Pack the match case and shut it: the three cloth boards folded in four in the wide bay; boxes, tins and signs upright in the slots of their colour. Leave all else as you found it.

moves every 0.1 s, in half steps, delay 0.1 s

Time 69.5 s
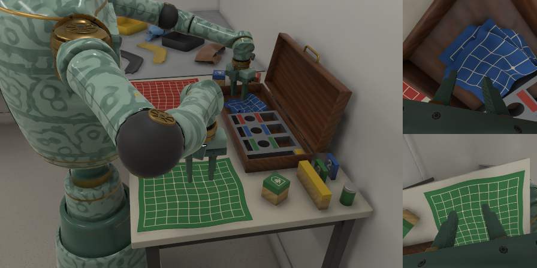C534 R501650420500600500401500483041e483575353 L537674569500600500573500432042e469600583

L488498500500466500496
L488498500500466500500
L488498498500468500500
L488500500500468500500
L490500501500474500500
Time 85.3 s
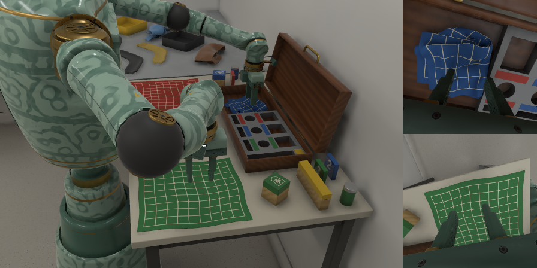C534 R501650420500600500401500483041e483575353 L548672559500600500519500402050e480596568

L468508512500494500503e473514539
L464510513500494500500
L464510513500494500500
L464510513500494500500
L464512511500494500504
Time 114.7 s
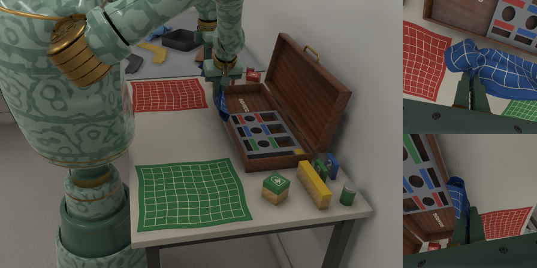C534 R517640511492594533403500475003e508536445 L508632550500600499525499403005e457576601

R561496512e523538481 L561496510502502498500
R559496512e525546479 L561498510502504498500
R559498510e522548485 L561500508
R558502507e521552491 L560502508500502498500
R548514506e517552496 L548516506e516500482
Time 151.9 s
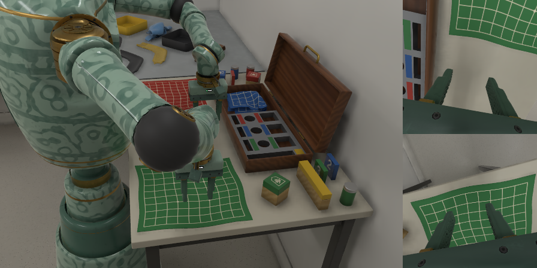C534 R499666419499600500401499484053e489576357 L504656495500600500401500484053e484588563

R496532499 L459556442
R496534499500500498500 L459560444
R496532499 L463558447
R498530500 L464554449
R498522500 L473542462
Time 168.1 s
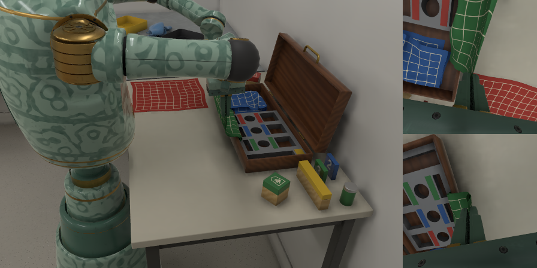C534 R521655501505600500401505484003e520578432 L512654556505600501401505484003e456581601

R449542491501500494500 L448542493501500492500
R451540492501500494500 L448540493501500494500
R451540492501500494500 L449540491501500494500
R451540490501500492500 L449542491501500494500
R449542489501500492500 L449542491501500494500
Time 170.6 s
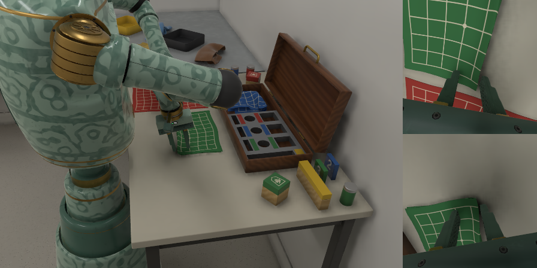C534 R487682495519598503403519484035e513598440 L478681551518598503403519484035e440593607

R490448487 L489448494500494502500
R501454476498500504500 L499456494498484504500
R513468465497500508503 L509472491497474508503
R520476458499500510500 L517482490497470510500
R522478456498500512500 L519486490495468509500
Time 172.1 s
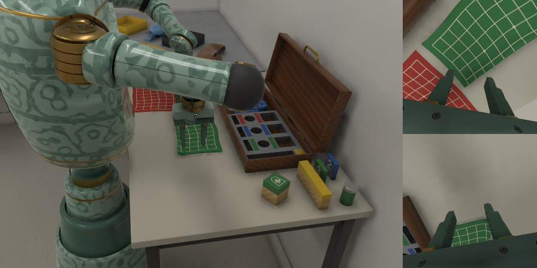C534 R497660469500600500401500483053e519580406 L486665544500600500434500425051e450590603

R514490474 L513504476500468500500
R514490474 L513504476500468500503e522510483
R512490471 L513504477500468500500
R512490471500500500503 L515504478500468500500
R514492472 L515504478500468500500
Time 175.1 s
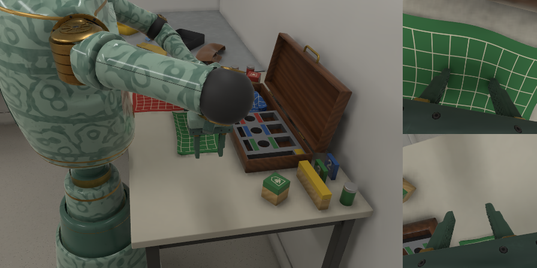C534 R507653448500600500401500483052e510571381 L497685526499600500516500401065e460610585

hold
L498508500
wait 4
L498508502500500502490
hold
L498508502500500500497
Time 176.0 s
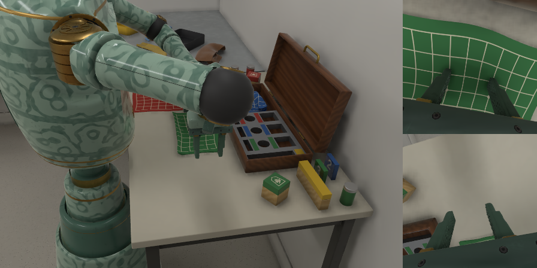C534 R507653447500600500401500483052e510571381 L497685526500600500516500401053e459611585

hold
L498508502500500500490
L498508500500500500490
hold
hold
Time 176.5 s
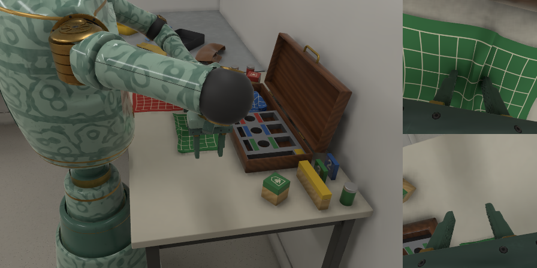C534 R507653447500600500401500483052e510571381 L497685526501600500516500401041e459611585

L498508502500500502490
hold
hold
hold
L498508502500500500490
hold
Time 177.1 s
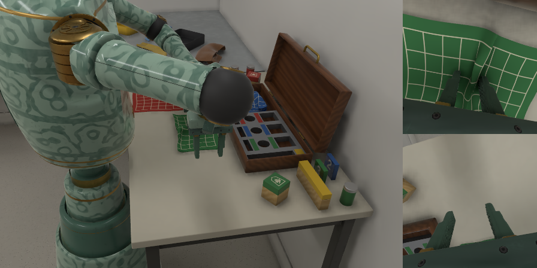C534 R507653447500600500401500483052e510571381 L497685526500600500515500401032e459611585

hold
hold
L498508502500500500490
hold
L498508500500498500497
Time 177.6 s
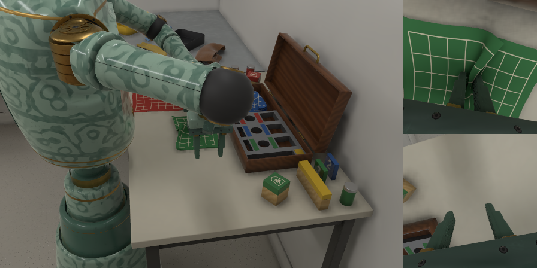C534 R507653447500600500401500483052e510571381 L497685526500600500515500401014e459611585

hold
L498508502500500500494
L498508502500500500494
hold
hold
hold
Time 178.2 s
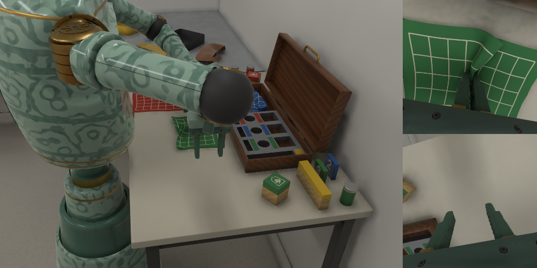C534 R507653447500600500401500484052e510571381 L497685526501600500516499401004e459611585

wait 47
L498498502
L498486502
L500464502
L500442500
L500430500
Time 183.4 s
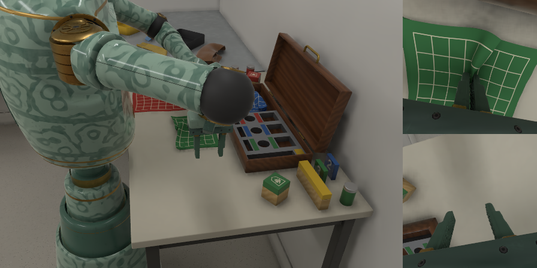C534 R507653448500600500401500483052e510571381 L497680527501600500516500401004e460609586

L498430500
L500430500
L502430498
L504430499
L506430499
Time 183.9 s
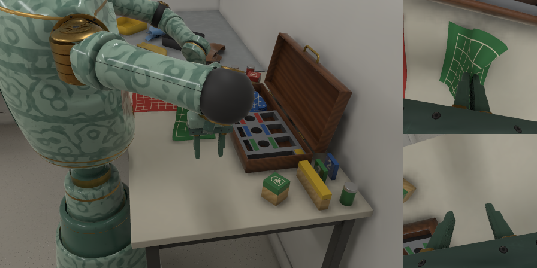C534 R507653448500600500401500484052e510571381 L497662526501600500516500401004e462600589

L510430499
L512432500
L516436498
L522440499
L534454500
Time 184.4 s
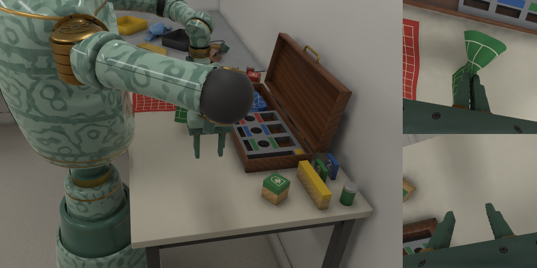C534 R507653448500600500401500483052e510571381 L501643526500600500516500401004e467588590

L548470504
L560484506500498500500
L566490505
L568492505500498500500
L568494505
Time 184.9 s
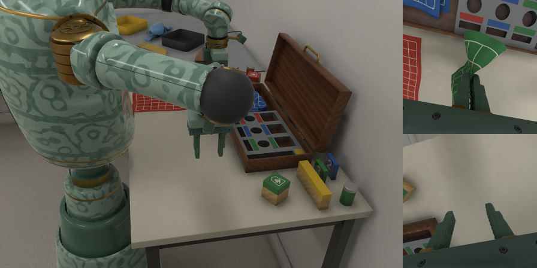C534 R507653448500600500401500483052e510571381 L515638527500600500517500401004e472584586

L570496505500498500500
L570496505
L568498507500498498500
L568502507
L568510507
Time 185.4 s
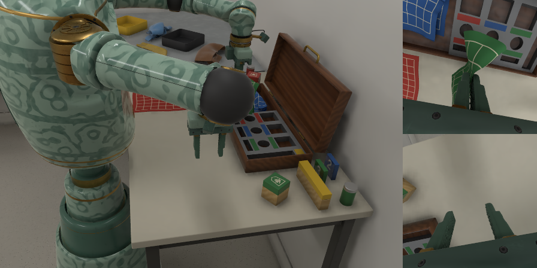C534 R507653448500600500401500483052e510571381 L533638528499600499518500402004e479582578

L566516507
L562520506
L558522507
L544518506
L528512504
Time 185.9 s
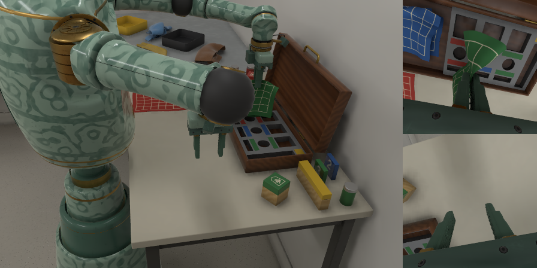C534 R507653448500600500401500483052e510571381 L550642530499600499519499402004e486582562

L514504502
hold
hold
hold
hold
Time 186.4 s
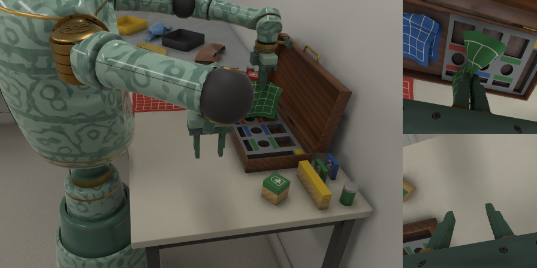C534 R507653448500600500401500483052e510571381 L552643530500600499518499402004e486582560

hold
hold
hold
hold
hold
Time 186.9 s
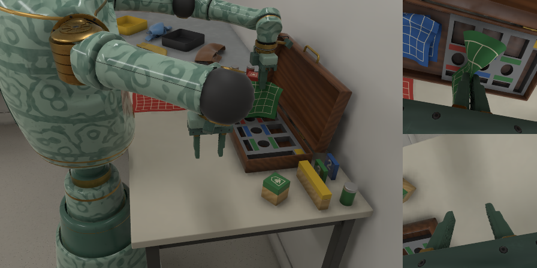C534 R507653448500600500401500483052e510571381 L552643530500600499518499402004e486582560

hold
L501502492
L504502482501500496500
L510506469503500494500
L513508459503500490500
L515512460501500490500
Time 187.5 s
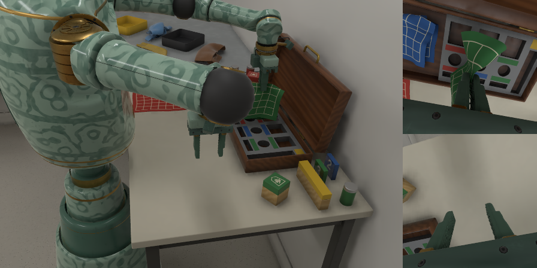C534 R507653448500600500401500483052e510571381 L553644527502600500519500402004e487583558

L512516467501500490500
L505526491501500494500
L501532510
L496534528
L493534535
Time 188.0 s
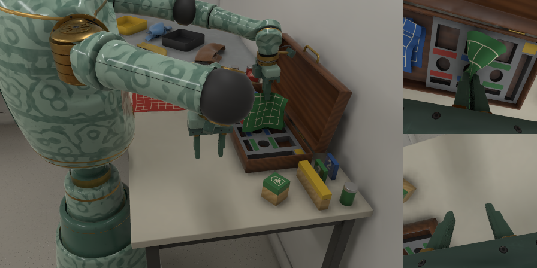C534 R507653447500600500401500483052e510571381 L556649522508600501519500402004e487586554

L492524543498500498500e485524534
L489516551
L489510553496500499500
L489506555
L489504553496500499500
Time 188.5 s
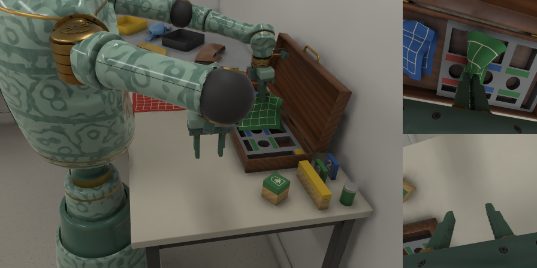C534 R507653448500600500401500483052e510571381 L554656533509600500519498402004e483591563

L489504555
L487504555498500500500
L487504555496500499500
L489508553496500499500
L489512553494500499500
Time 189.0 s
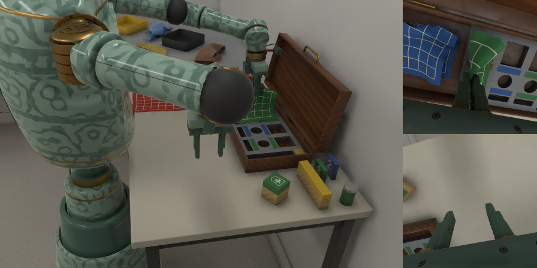C534 R507653448500600500401500483052e510571381 L551657549510599497519495402004e477592575

L490516549494500499500
L489518551492500499500
L490518549492500499500
L490518549492500497500
L490518549492500497500
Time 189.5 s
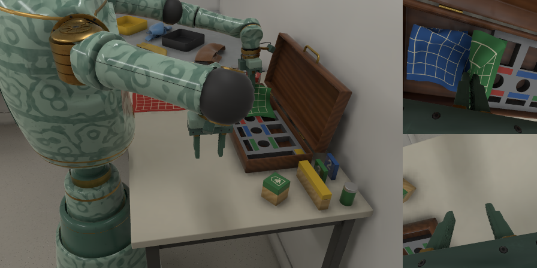C534 R507653448500600500401500484052e510571381 L548662562510599490518488402004e472595582

L490520549492500499500
L490522547492500499500
L490524547492500497500
L490528545490500497500
L490530543490500499500
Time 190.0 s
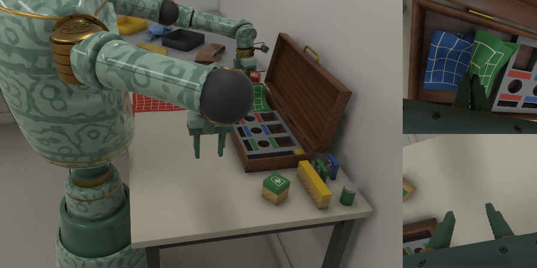C534 R507653448500600500401500484052e510571381 L546667573512598484518482403004e469597584

L493530539490500499500
L493528535490500499500
L494522528492498497500
L496514518
L497506510498500500500
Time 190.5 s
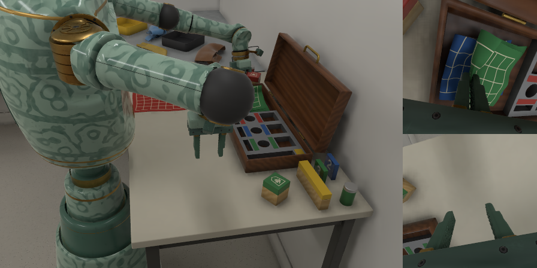C534 R507653448500600500401500483052e510571381 L544675583514596475518473406004e469600582

hold
hold
hold
hold
L500498500500500500509
L500494502500500500524
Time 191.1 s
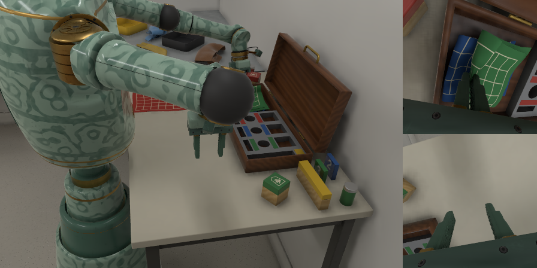C534 R507653448500600500401500483052e510571381 L544675584514596474518472406004e470600581

L496482512
L491468523500500500526
L487458535
L485454536502502500503
L487456523506510501500
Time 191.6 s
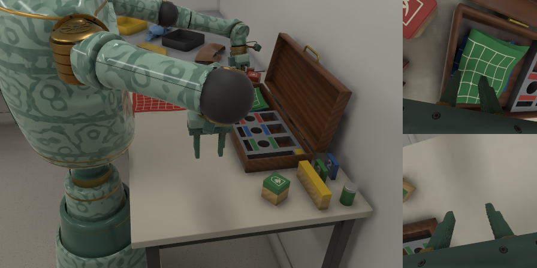C534 R507653448500600500401500483052e510571381 L543670589514596474518472406030e468597585

L487460504512518504503
L489462489516524504500
L492462485516528504503
L492464483515528506500
L492464485515528506504
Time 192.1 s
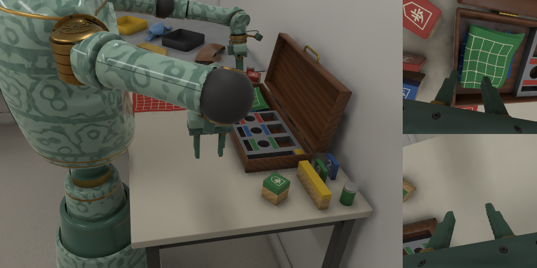C534 R507653448500600500401500484052e510571381 L540658589507598484500484401039e465590591

L490464483518528504500
L490462483518528504500
L492464483515528506500
L494466481511528506503
L497472475508530503500
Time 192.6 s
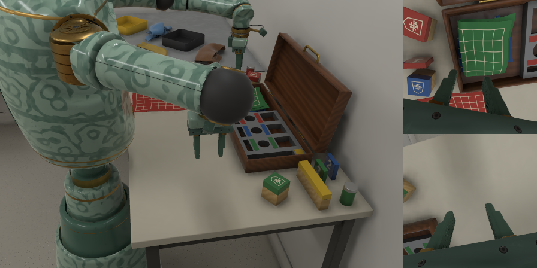C534 R507653448500600500401500483052e510571381 L538650586501600496478497402043e466584593

L498476471504532501500
L498478469500532500500
L498478471500532500500
L498478471500532500500
L498478469500532502505e504492497
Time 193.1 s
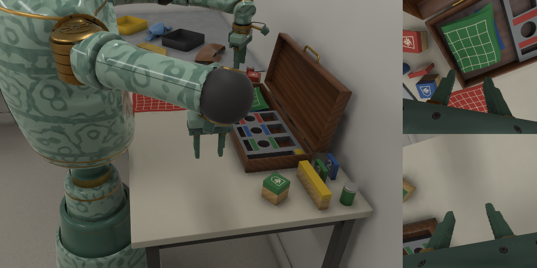C534 R507653448500600500401500483052e510571381 L537644579500600500452500412046e467580593

L498478469498532502500
L498480469498532500500
L498478471500532500500
L496480471500532500500
L498478471500532500500
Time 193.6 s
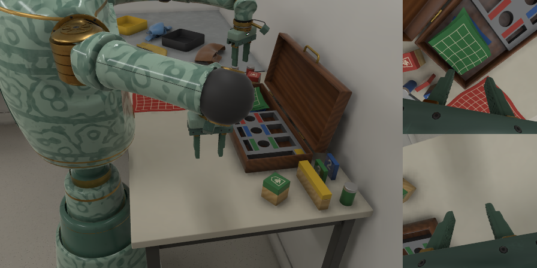C534 R507653448500600500401500484052e510571381 L537638570500600500426500432051e468576592

L498480471500532500500
L498478469500532500500
L498478469500532500500
L498478469500534502500
L498478471500532502504
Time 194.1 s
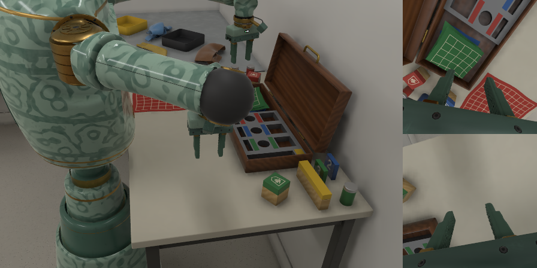C534 R507653448500600500401500484052e510571381 L536633563500600500410500457051e470572590

L498480471500530500500
L497482473500528500497
L499486480500522500500
L498490488500516500500
L499494494
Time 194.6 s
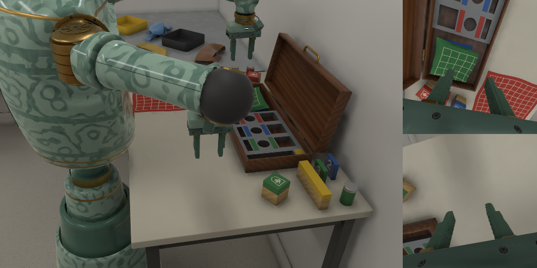C534 R507653448500600500401500483052e510571381 L536629556500600500402500480052e472569588

hold
hold
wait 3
B500503500
B501512500
B501524500
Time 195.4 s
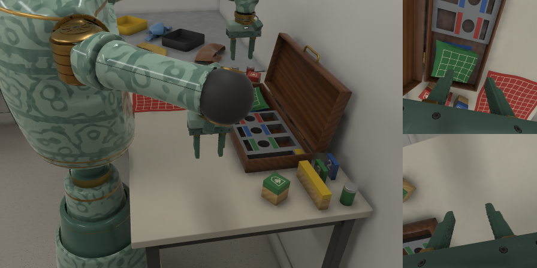C534 R507653448500600500401500484052e510571383 L536628556500600500402500482052e471569590

B502536500
B502545501
B502552501
B503556501
B503555500
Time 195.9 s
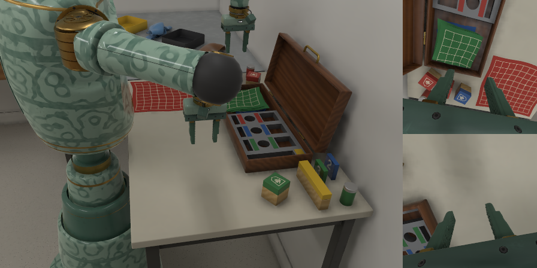C534 R503653470500600500401500483052e505571406 L531628578500600500402500481052e466569613

B502552500
B502545500
B502535501
B501524501
B500511500
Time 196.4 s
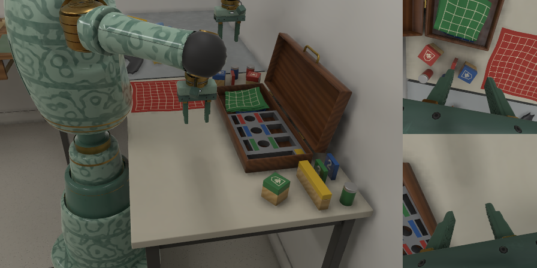C534 R498653492500600500401500483052e502571425 L527628600500600500402500481052e462569632

hold
hold
hold
hold
R494500513 L489504505
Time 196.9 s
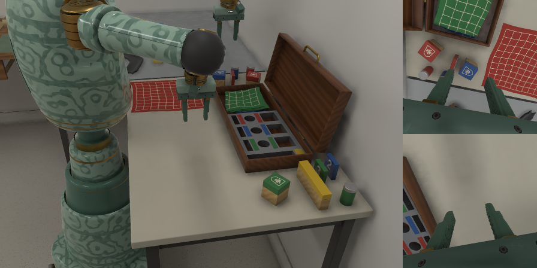C534 R498653494500600500401500483052e501571427 L526628602500600500402500481052e462569635

R489502525 L477510507
R482506548 L458520515
R477506570 L441528521500502500500
R471508583 L430534525
R469508585500502500500 L428534527
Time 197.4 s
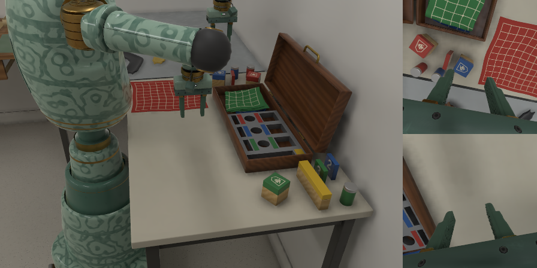C534 R495654503500600500401500483052e506573437 L518632605500600500402500482052e456571641

R469508585 L426534527
R469508585 L426534525500502502500
R466510588 L424536526
R469510587 L426536527500502500500
R469510587 L426536527
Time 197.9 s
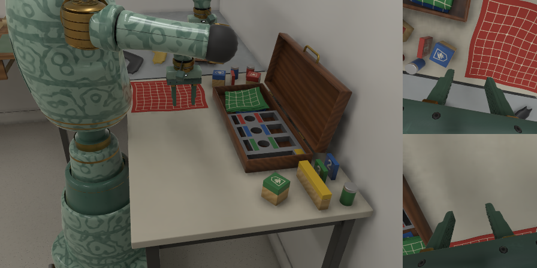C534 R487657526500600499401500484052e511579462 L500641612500600500401500483052e440575652

R469508585 L428536525
R469510585 L426536525500502502500
R469512583502502500500 L428538525
R470522575 L433548520
R471532565 L439556516
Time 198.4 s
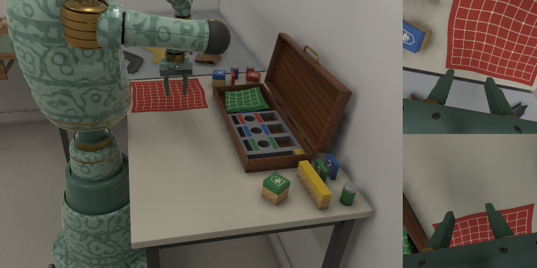C534 R479660548500600499401500485052e508584486 L481651619500600500401500484052e423578658

R477542553 L446566509
R478550548 L451574506
R478554544 L455576504
R479550538 L459570505
R484538528 L467552502
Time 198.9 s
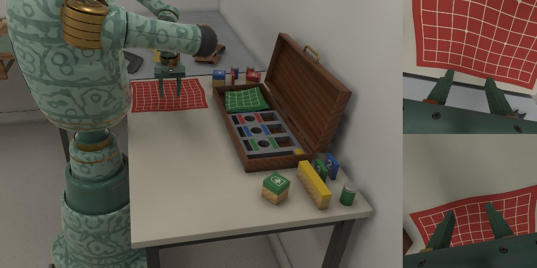C534 R473671563500600499401500485052e500593500 L467668621500600500401500484052e414583660

R492524517 L480532501
R497512508 L490516501
R500504502
hold
hold
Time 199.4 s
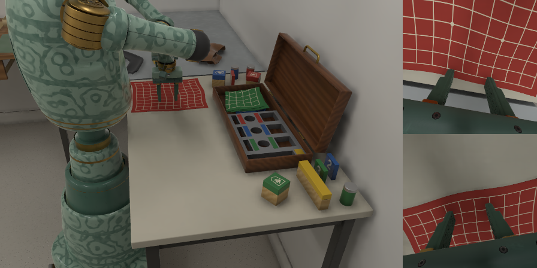C534 R471677567500600500401500485052e496597505 L462677622500600500401500484052e412586659

R500504500 L500502500
R502510500 L500508500
R504518499 L500518498
R506524499 L498526498
R506530499 L498530498500502500500
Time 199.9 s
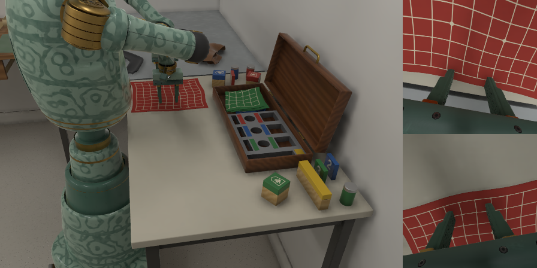C534 R471680567500600500401500485052e496598505 L462679622500600500401500484052e413587659

R504528501 L500528500
R502522500 L500522500
R500514500 L500514500
hold
hold
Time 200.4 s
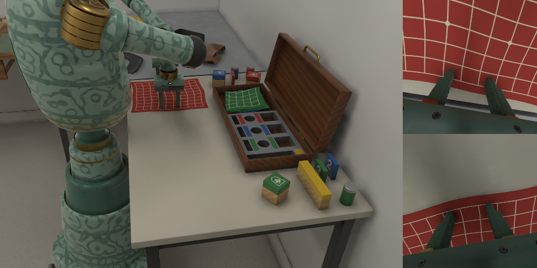C534 R472686567500600500401500485052e494602505 L462685622500600500401500485052e415590658

R500502500
hold
R500502498500500502490 L500504500500500500490
R500502500500500502490 L500504500498500500490
hold
hold
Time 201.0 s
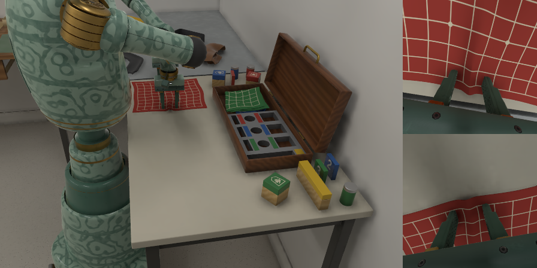C534 R472686567500600500401500485042e494602505 L462685622500600500401500485042e414590658

hold
R498502500500500500492 L498504500500500500491
hold
hold
R500502498
R500502498500500502492 L498504500500498500493
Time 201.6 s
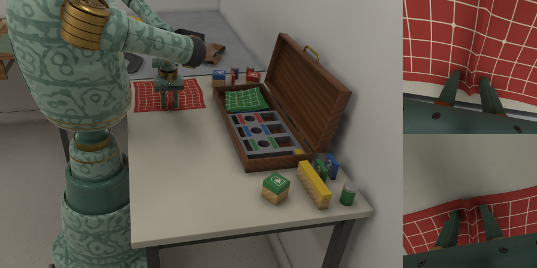C534 R472686567500600500401500485034e494602505 L462685622500600500401500485034e415590658

hold
L500504502500500500500
hold
R500502500500500500491 L498504500500500500490
L498504500500500500490
L498504500500500500503
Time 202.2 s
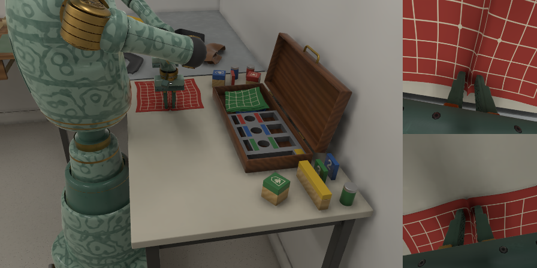C534 R472686567500600500401500485018e494602505 L462685622500600500401500485017e415590658

hold
R498502500500500500493 L498504500500500500490
L498504502500500500490
hold
hold
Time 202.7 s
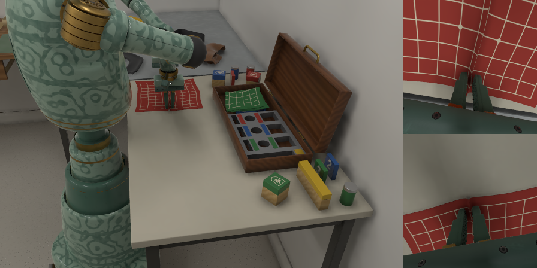C534 R472686567500600500401500485011e494602505 L462685622500600500401500485011e414590658

R500502498500500500495 L500504502500500500495
R500502498500500500495 L500504502500500500495
hold
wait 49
R500494500 L500496500
R500484500 L498484500
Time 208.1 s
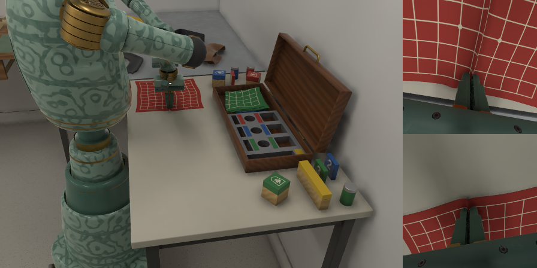C534 R472686567500600500401500485003e494602505 L462685622500600500401500485003e414590658

R500466500 L500466500
R500450498 L500452500
R498442498 L500442500
R500440498 L498442500
R500440498 L500440500
